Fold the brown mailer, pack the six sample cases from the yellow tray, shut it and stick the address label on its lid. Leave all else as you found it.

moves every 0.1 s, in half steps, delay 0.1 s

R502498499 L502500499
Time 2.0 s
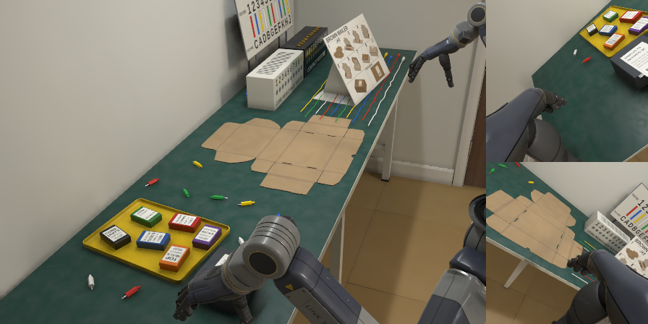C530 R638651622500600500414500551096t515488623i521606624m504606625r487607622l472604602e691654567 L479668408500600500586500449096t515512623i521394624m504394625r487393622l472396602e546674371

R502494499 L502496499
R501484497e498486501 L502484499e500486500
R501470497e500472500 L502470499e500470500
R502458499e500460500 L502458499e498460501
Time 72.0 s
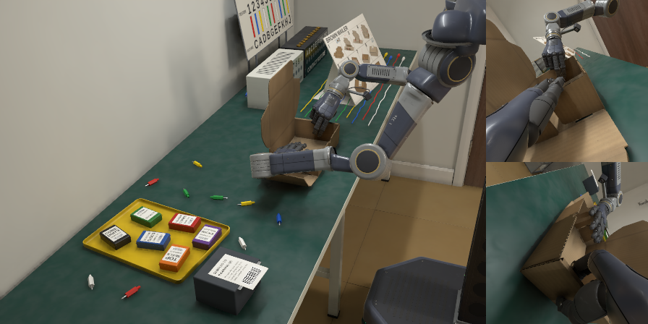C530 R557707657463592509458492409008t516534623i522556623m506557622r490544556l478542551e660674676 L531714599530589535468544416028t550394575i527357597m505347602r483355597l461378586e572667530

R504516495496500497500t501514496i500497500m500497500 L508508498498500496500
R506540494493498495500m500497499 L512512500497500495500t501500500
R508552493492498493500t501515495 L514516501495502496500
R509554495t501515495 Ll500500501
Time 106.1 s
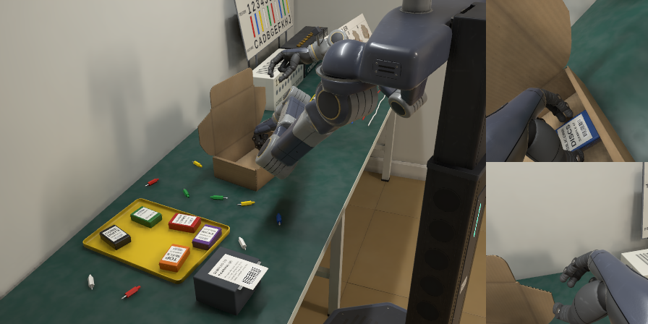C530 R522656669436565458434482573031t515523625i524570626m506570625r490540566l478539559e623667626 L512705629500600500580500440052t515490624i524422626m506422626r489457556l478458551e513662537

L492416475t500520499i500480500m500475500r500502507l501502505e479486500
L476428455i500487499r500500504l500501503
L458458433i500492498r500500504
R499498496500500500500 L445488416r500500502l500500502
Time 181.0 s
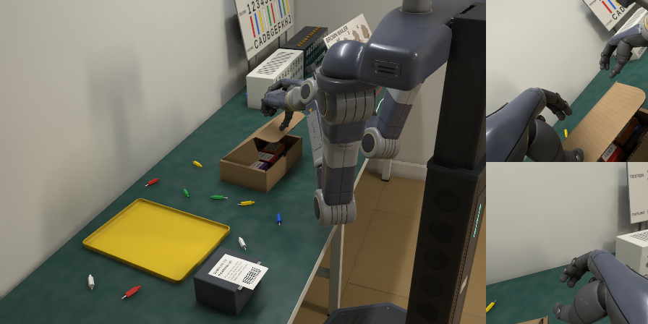C530 R515677657427564477450472582031t515524625i524570626m506570625r490540566l479539560e591679578 L516666600476591532554541426053t515488624i524420625m507420625r490460566l478461560e546683507

R465502488519472488500
R464502486519470488500
R464504486519470488500 Lt500500501
R465504488519472491500
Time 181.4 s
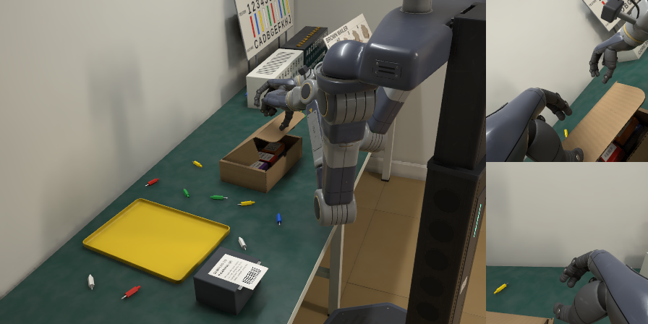C530 R508678654439574472430467563031t515524625i524570626m506570625r490540566l479539560e582676584 L516666600476591532554541426053t515487624i524420625m507420625r490460566l478461560e546683507

R465502488519472491500 Lt500499501
R464502486519472488500
R464502486519472488500
R464504486518472490500
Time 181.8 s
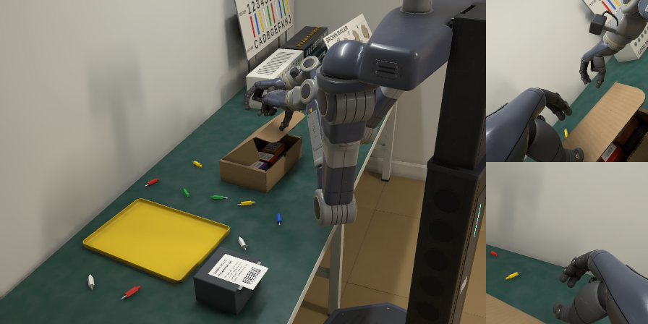C530 R500680652452583471416466541031t515524625i524570626m506570625r490540566l479539560e576672590 L516666600476591532554541426052t515487625i524420625m507420625r490460566l478461560e546683507

R464506481518472490500
R466506474518472490500
R470510465519472488500 Lt500499499
R470512460519472488500
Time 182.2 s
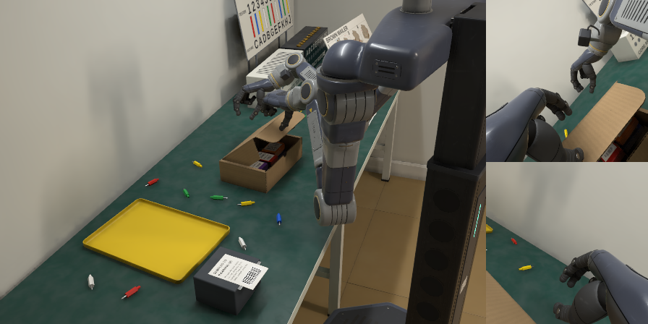C530 R493682647466590474406469517031t515524625i524570626m506570625r490540566l479539560e571668595 L516666600476591532554540426052t515487625i524420625m507420625r490460566l478461560e546683507

R469514453518470490500
R471516449518470490500
R472516450519472491500e483488493
R472516450519472491500
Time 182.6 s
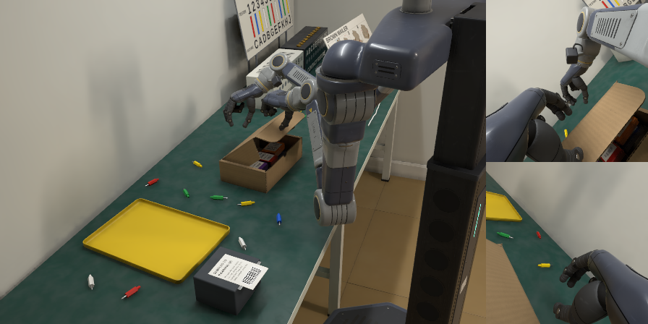C530 R486686637479596481403477491031t515524625i524570626m506570625r490540566l479539560e568665596 L516666600476591532554541426051t515486624i524420625m507420625r490460566l478461560e546683507

R471516451518472490500
R472516453518472490500
R475514456518474490500 Lt500501500
R478512460516476491500
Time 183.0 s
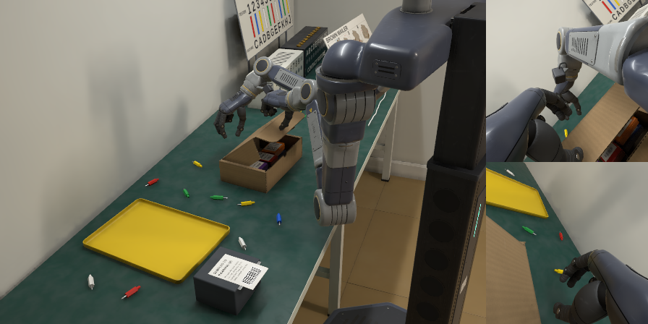C530 R480690628490599491406487468031t515524625i524570626m506570625r490540566l479539560e564662595 L516666600476591532554541426051t515486624i524420625m507420625r490460566l478461560e546683507

R482508468512482495500
R489506478507488496500 Lt499501501
R495502488
hold
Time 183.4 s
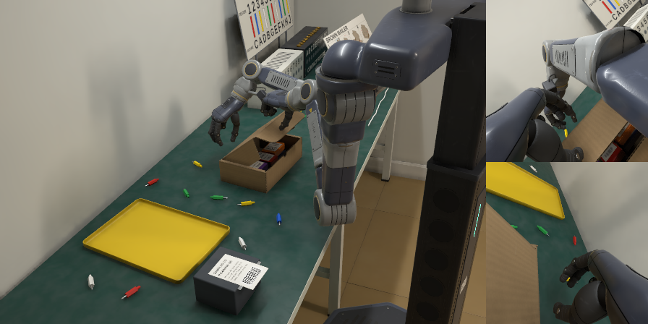C530 R476692622495600498411495456031t515524625i524570626m506570625r490540566l479539560e561660595 L516666600476591533554541426051t515486624i524420625m507420625r490460566l478461560e546683507

hold
R503500500500500500500
R502498499 Lt499502500
R497492500501500502500
R493486504502500506500e502498514
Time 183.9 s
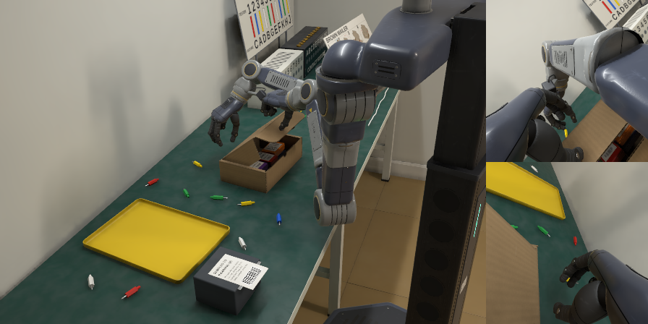C530 R476692622495600498411495455031t515524625i524570626m506570625r490540566l479539560e561660595 L516666600476591532554541426051t515486625i524420625m507420625r490460566l478461560e546683507

R491482505502500506500e507500523
R490482506504500505500e507498526 Lt499502499
R486480505505500506500e508498530
R487480503504500507500e512498535
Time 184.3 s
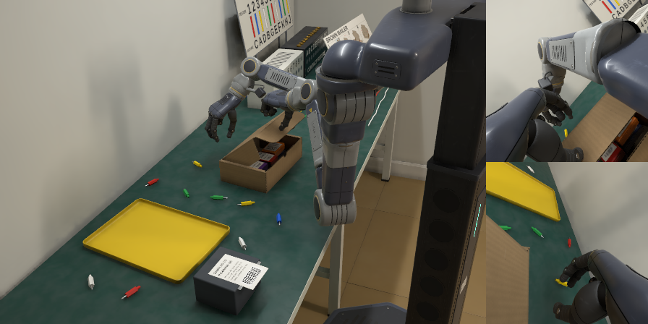C530 R473688623491600501411493455031t515524625i524570626m506570625r490540566l479539560e562659599 L516666600476591532554541426052t515487624i524420625m507420625r490460566l478461560e546683507

R490484501504498507500e515496538
R493488498502498506500e516496539
R496496498e517496541
R500502497e519494542
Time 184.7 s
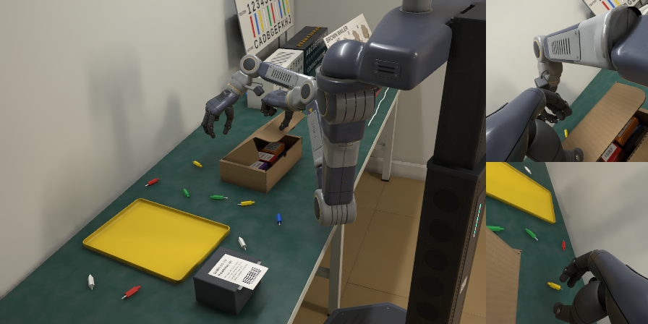C530 R471685624487599503412490454031t515524625i524570626m506570625r490540566l479539560e566659607 L516666600476591532554541426052t515487624i524420625m507420625r490460566l478461560e546682506

R505510493499498498500e521492542
R509516492e522494540 Lt500501501
R513522494497500497500e523494536
R517526495496500495500e522494534
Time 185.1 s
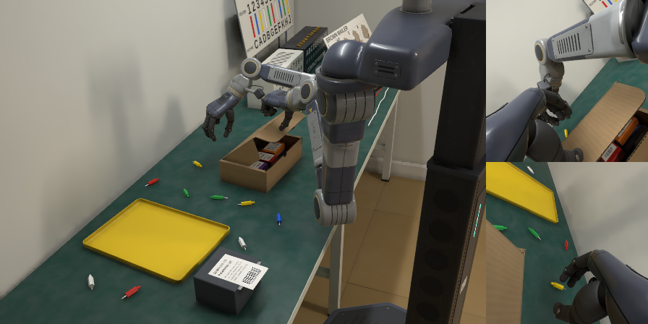C530 R472688623488599502412491454031t515524625i524570626m506570625r490540566l479539560e570658616 L516666600476591532554541426052t515487624i524420625m507420625r490460566l478461560e546682506

R520528496495500494500e519494531
R520528496495502494500e517494525 Lt501500500
R517526495498502494500e516494521
R516522497498502494500e512494516
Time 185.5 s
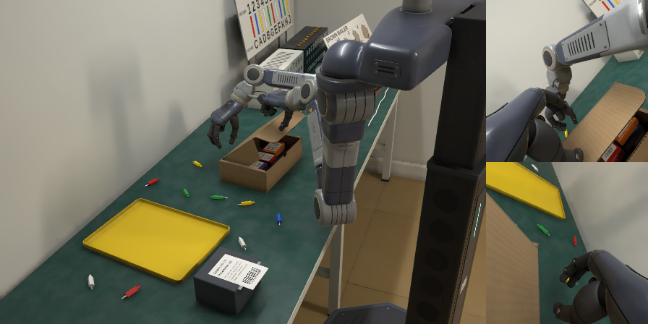C530 R476696622493600499411494455031t515524625i524570626m506570625r490540566l479539560e576657623 L516666600476591532554541426052t515487625i524420625m507420625r490460566l478461560e546683506

R513514497e506496510
R509506498499500498500e502498506
R504502499
hold
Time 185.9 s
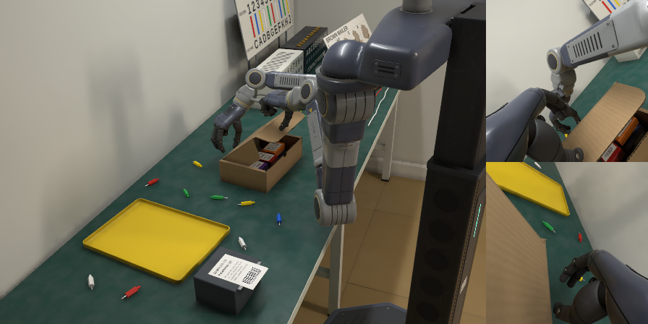C530 R478698621495600498411495455031t515524625i524570626m506570625r490540566l479539560e578656625 L516666600476591532554541426052t515487625i524420625m507420625r490460566l478461560e546682506

hold
R503506495 L502502496500486500500
R505514490 L500504494500470500500
R509510489 L502506493500466500500
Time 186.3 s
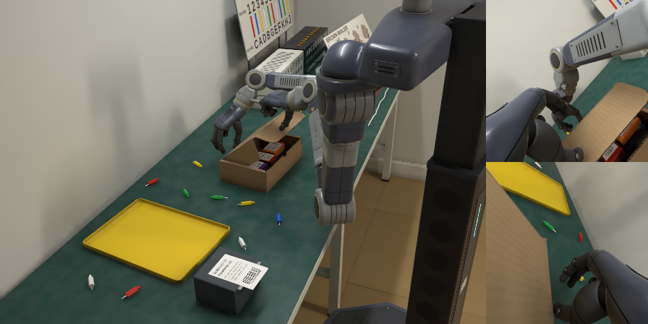C530 R478699621495600498411495455031t515524625i524570626m506570625r490540566l479539560e578657625 L516666600473591530559540430051t515486625i524420625m507420625r490460566l478461560e546683507

R512502492 L500506494502466499500
R509500495 L500506494501466502500
Rt503498500 L500510494501468502500
R505500496t503497500 L499534498500480500500
